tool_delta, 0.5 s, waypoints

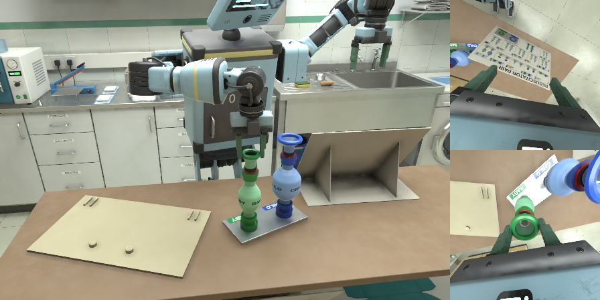R 69 425 854, 1 100 0, 100 -1 8, 54. L 489 239 1159, 0 100 0, 95 0 30, 110. Base. Camera 700, 0 43 90, 100 1 0

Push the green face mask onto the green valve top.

R500501500501500501518 L500501501500500500500 B500500500
